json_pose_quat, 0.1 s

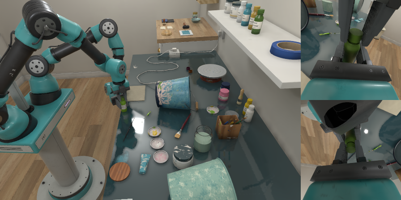R 527 83 860, 0 0 -100, 86 52 0, 24. L 528 80 810, 58 -81 -5, -82 -58 1, 34. Camera 799 -784 1490, -10 80 -60, 99 8 -6
{"right": {"position": [0.527, 0.083, 0.860], "rotation": [0.002, -0.491, -0.871, 0.000], "gripper": 0.024}, "left": {"position": [0.528, 0.080, 0.810], "rotation": [0.320, 0.648, -0.329, 0.609], "gripper": 0.034}}

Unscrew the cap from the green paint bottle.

{"right": {"rotation": [0.000, -0.284, -0.959, 0.000], "gripper": 0.017}, "left": {"position": [0.527, 0.080, 0.810], "rotation": [0.319, 0.648, -0.330, 0.608], "gripper": 0.029}}
